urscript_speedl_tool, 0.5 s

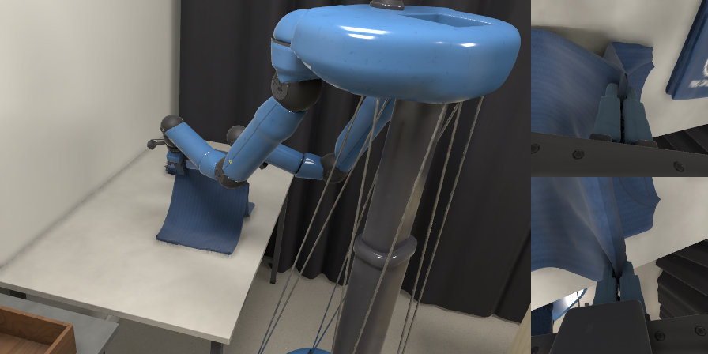R -12 748 1433, 9 91 41, 19 -42 89, 8. L -229 749 1478, 9 91 41, 18 -42 89, 7. Base. Camera 945, 5 45 89, 99 -10 0

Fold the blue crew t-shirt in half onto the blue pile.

speedl(in_tool([0.000, 0.109, -0.061, -0.31, 0.00, 0.00]), a=5) # right
rq_move(239) # right
speedl(in_tool([0.001, 0.109, -0.061, -0.30, 0.00, 0.00]), a=5) # left
rq_move(239) # left
set_base([0.000, 0.000, 0.000])
